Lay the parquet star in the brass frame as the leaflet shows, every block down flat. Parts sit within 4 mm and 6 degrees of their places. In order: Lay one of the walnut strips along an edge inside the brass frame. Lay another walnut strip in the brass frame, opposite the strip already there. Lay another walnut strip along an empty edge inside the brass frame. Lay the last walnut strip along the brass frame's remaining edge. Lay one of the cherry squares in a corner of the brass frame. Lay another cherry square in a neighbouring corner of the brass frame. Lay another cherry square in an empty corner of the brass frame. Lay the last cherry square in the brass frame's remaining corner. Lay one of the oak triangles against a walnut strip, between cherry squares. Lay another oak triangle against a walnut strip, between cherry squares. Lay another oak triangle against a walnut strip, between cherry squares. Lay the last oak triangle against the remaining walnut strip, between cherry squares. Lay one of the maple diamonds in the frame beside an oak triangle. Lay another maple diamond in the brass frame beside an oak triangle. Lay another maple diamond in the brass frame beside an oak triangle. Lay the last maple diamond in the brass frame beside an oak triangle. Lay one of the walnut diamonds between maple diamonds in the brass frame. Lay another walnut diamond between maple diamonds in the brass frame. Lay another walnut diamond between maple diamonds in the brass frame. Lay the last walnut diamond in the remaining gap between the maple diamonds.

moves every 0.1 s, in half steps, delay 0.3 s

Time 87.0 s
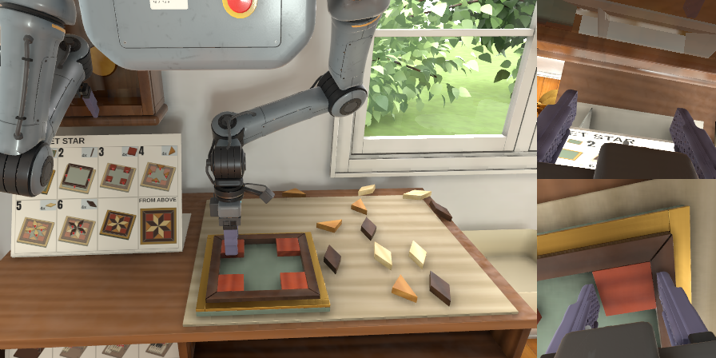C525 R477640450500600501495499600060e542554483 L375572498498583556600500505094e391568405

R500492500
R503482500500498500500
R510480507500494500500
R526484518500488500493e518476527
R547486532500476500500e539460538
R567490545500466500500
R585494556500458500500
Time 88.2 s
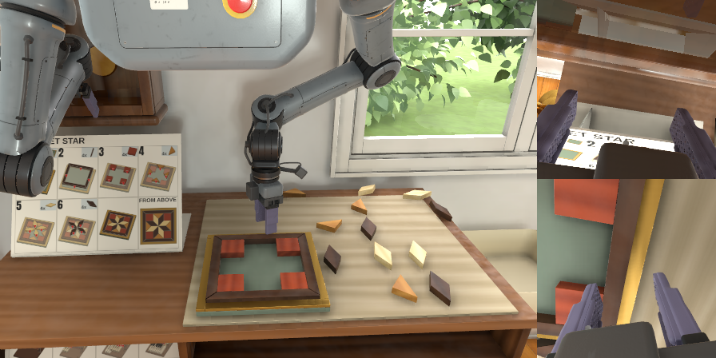C525 R500635465500600501456499590053e562539492 L375572498498583556600500505094e391568405

R598500564500450500500
R600500565500450500500e572452463
R600500565500448500500e565456460
R600500565500448500500e553458465
R599500568500448500500e547472459
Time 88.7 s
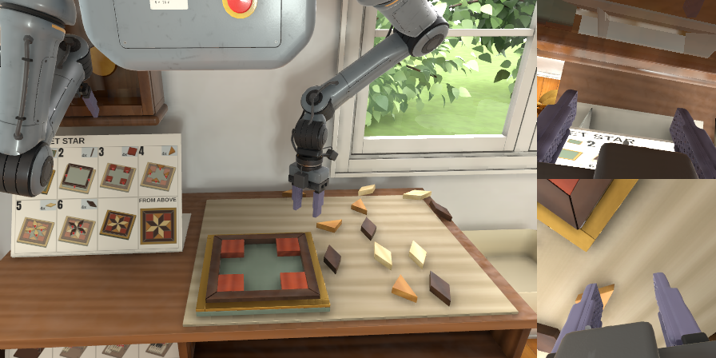C525 R528635483500600500419500559053e586520490 L375571498498583556600500505094e391568405

R597504565500450500500e536476468
R589512555502454499500
R575518549502462499500
R552522536500472500500
R533520523500482500500e501516492
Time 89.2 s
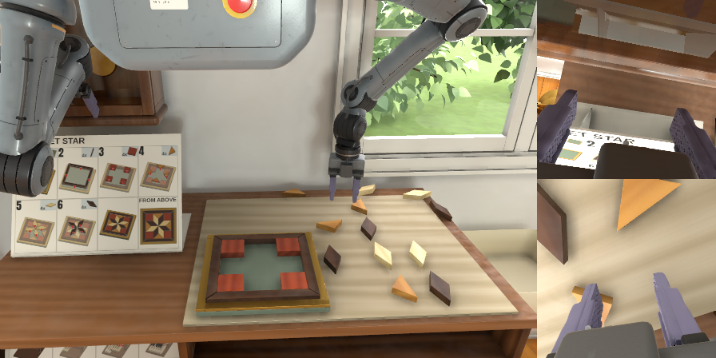C525 R555635501500600500401500514053e600510480 L375572498498583556600500505094e391568405

R514514509e501514492
hold
hold
hold
hold
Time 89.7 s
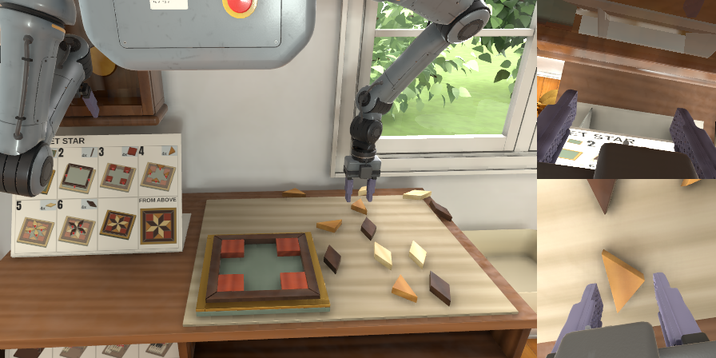C525 R566640508500600500400500495053e601511478 L375572498498583556600500505094e391568405

hold
hold
hold
R499500498
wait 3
R501510502
R502520503500498500500
R501522502
R501518502
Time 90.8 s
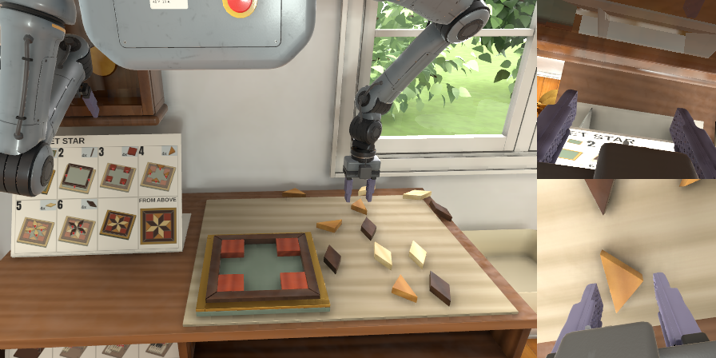C525 R565640508500600500400500495053e601511478 L375572498498583556600500505094e391568405

R501512502
R500506500
hold
hold
R500500500500500500477
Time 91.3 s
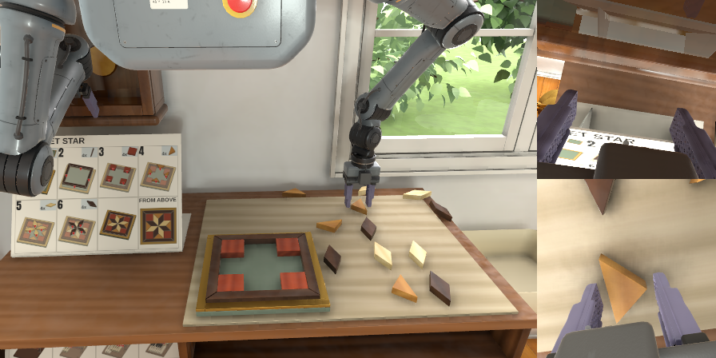C525 R566645509500600500400500495053e599514480 L375572498498583556600500505094e391568405

hold
hold
hold
hold
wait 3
R500478500
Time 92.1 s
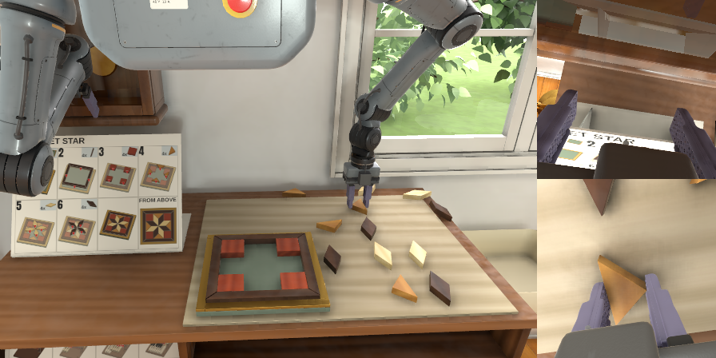C525 R566645508500600500400500495038e599514480 L375572498498583556600500505094e391568405

R499458498500500500490
R494456489
R485464476
R469474456
R454480437
R441490419
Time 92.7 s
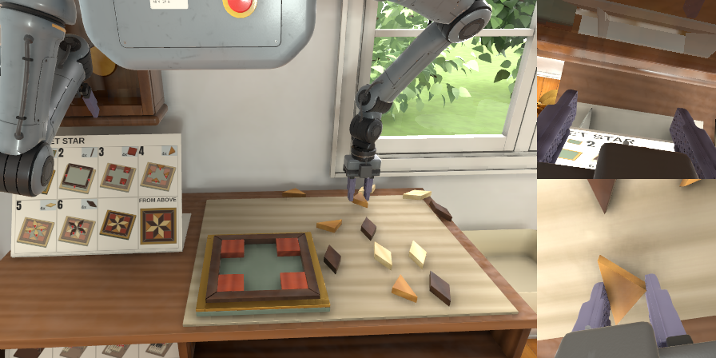C525 R565638508500600500400500495037e602510477 L375572498498583556600500505094e391568405

R434498410
R433500405e491520504
R433500405
R432500406
R432500404
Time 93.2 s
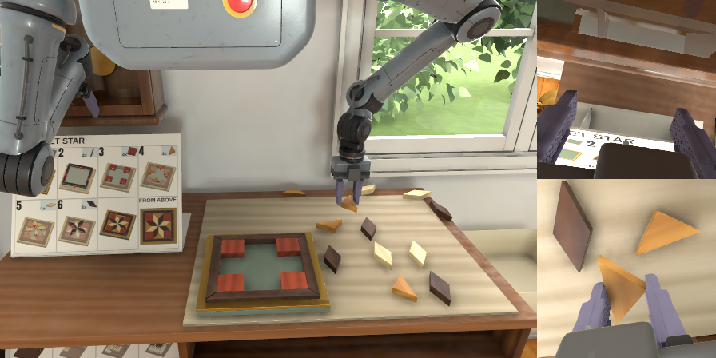C525 R552634489500600500400500495037e604511474 L375572498498583556600500505094e391568405

R432500404
R433500405
R433500405e446564515
R434502407e438570511
R440504417e440570500
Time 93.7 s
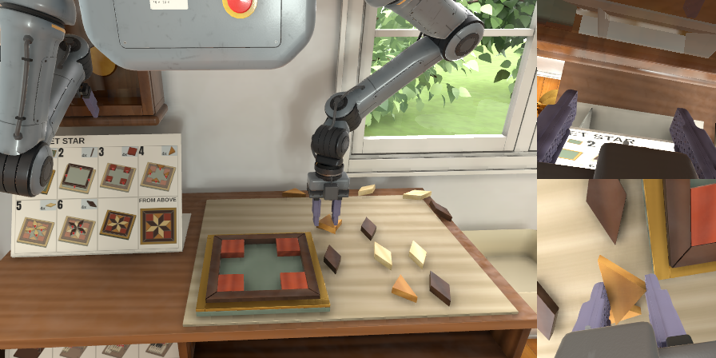C525 R533634462500600500400500495037e597522476 L375572498498583556600500505094e391568405

R450504430e447562490
R464504449
R479506469
R490508487
R498510497
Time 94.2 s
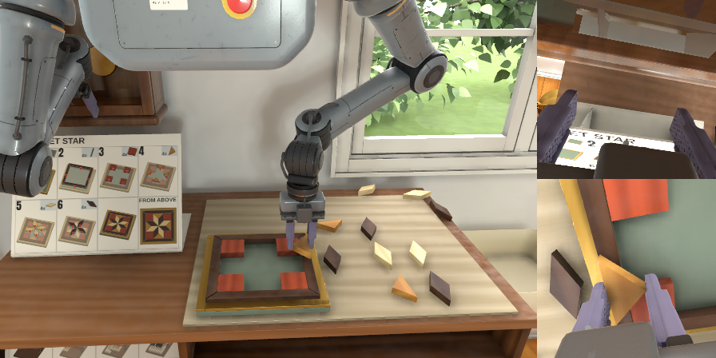C525 R516634439500600500400500495037e582540477 L375571498498583556600500505094e391568405

hold
hold
hold
R502504499
R502508499500502500500
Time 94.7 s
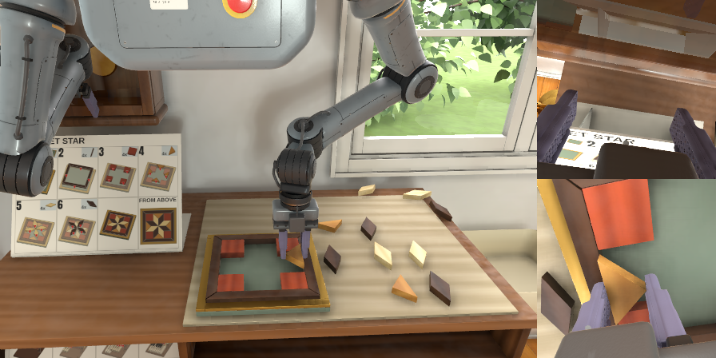C525 R513636434500600500400500495037e579544476 L375572498498583556600500505094e391568405

R500510500
R500512500
R500512500
R500510500
R503506500
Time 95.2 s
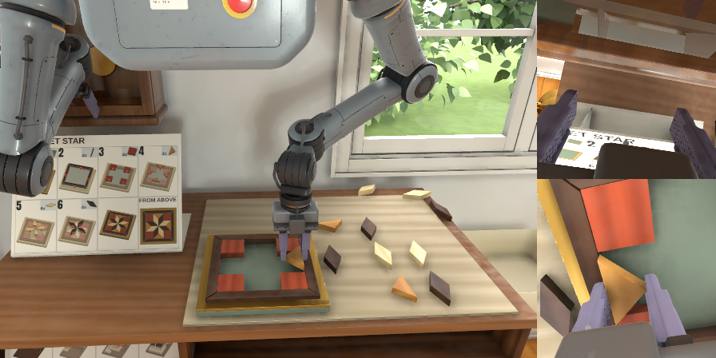C525 R513638434500600500400500495037e578544476 L375572498498583556600500505094e391568405

hold
R503502500
hold
hold
hold
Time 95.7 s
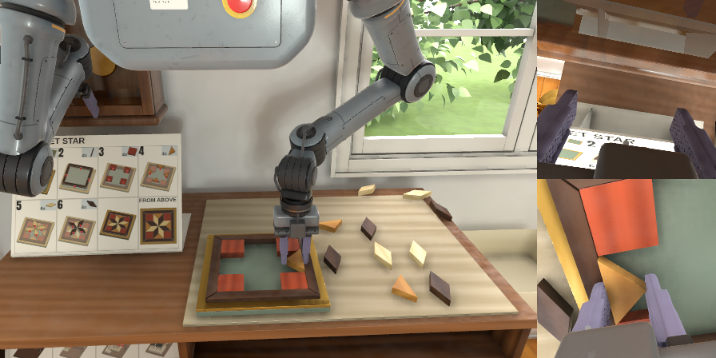C525 R514640434500600500400500495037e578544477 L375572498498583556600500505094e391568405

hold
hold
R503500500
hold
hold
R503500500500500500510
R503500500500500500506
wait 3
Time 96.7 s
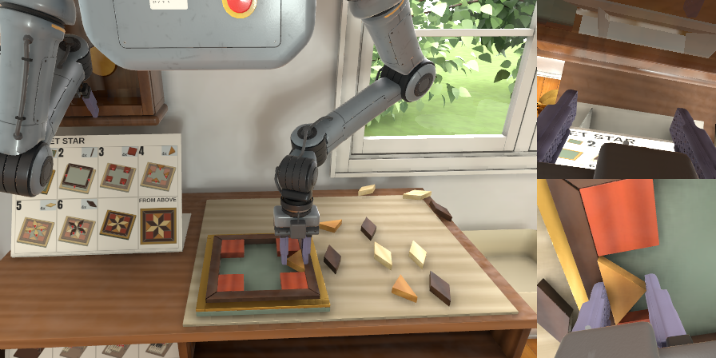C525 R514640434500600500400500495037e578543478 L375572498498583556600500505094e391568405

hold
hold
hold
R500492500
R503482500
R514480495
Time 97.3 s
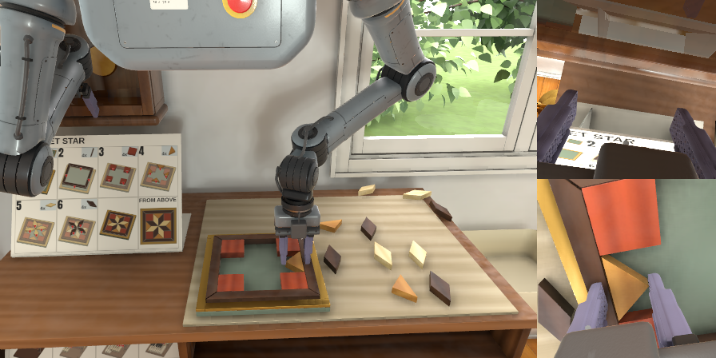C525 R514640434500600500400500495043e578543477 L375572498498583556600500505094e391568405

R530484490500498500509
R556486481500496500500e544460499
R576490475500494500500e560448490
R582494473500494500500e568450471
R577498476500494500500e580456434
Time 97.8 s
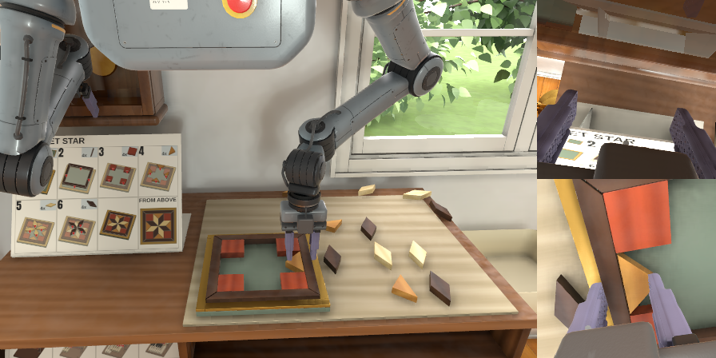C525 R519636433500600500400500494043e582540478 L375571498498583556600500505094e391568405

R576500475500494500500e582458410
R593500470501494502500e580446400
R607502466501492502500e576432392
R609508465503492500500e560434400
R597518469503492500500e536450425
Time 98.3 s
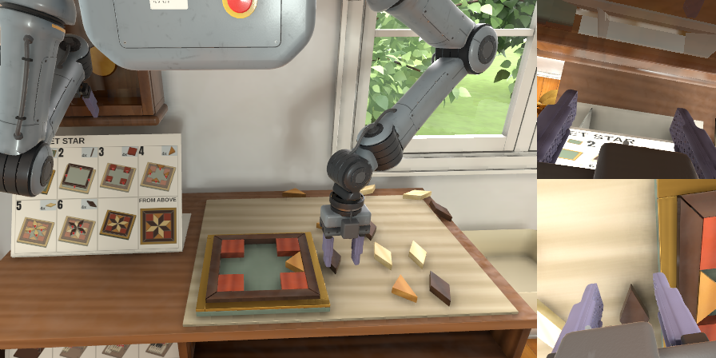C525 R541635425500600499401500489052e602527464 L375571498498583556600500505094e391568405

R569522478500494500500e519470453
R543522487e507490472
R522516493
hold
hold
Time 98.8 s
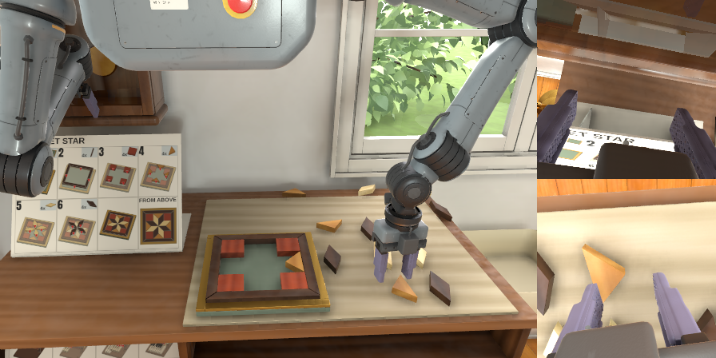C525 R566639417500600500402500483052e615513442 L375572498498583556600500505094e391568405

hold
hold
R506506501
R511510502
R510512503e501502494
R507514502e498506491
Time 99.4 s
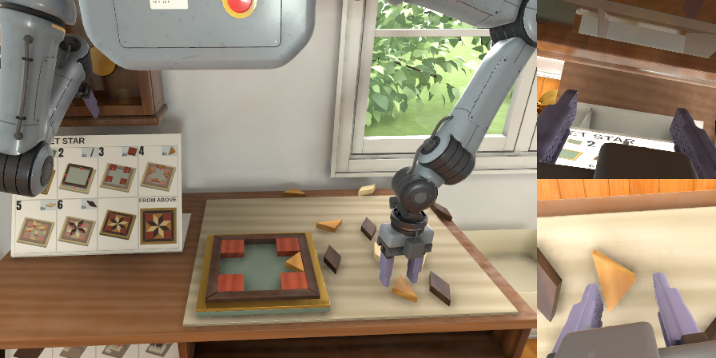C525 R568640417500600500402500483052e615513440 L375572498498583556600500505094e391568405

R504516499e496510495
R500516500e496514498
R500512500e498510497
R500506500e499504496
hold
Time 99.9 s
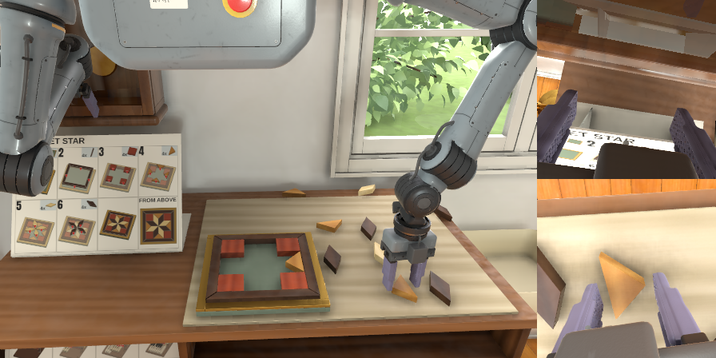C525 R570643417500600500402500483052e615514439 L375571498498583556600500505094e391568405

hold
hold
R499500498500500500477
hold
hold
hold
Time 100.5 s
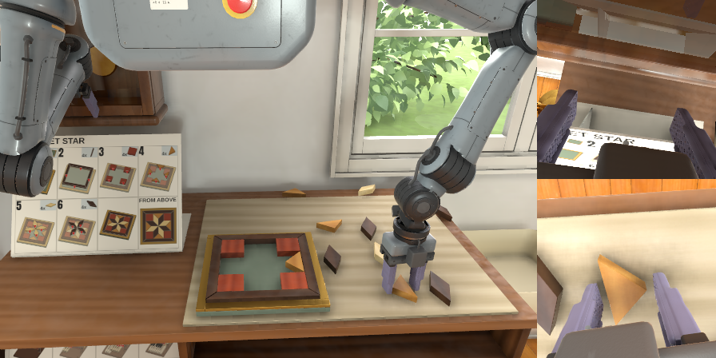C525 R570645417500600500402500483052e615516439 L375572498498583556600500505094e391568405

hold
hold
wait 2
R500478500
R498458501500502500500
R490456500500508500500
